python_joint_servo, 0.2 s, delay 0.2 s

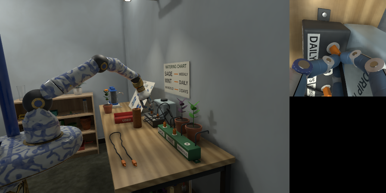R joints 2 57 26 62 -46 53 73, 732 69 89, 34 -18 -92, 72 -58 38, 0, tips 0 -4 144, 10 7 147, -7 5 147. Torso joints 523. Base. Camera 38 -853 384, 57 81 -17, 81 -58 -5
arm.servo_j([0.029, 0.989, 0.450, 1.086, -0.798, 0.930, 1.270])
arm.gripper.move(0.000)
arm.move_thumb(0.000, -0.004, 0.144)
arm.move_index(0.010, 0.007, 0.147)
arm.move_middle(-0.007, 0.005, 0.147)
torso.move(0.523)
base.move(0.000, 0.000, 0.000)

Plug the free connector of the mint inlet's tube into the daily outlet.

arm.servo_j([0.013, 1.037, 0.456, 1.031, -0.818, 0.981, 1.348])
arm.move_thumb(0.000, -0.002, 0.144)
arm.move_index(-0.002, -0.001, 0.143)
arm.move_middle(0.002, -0.001, 0.143)
torso.move(0.522)
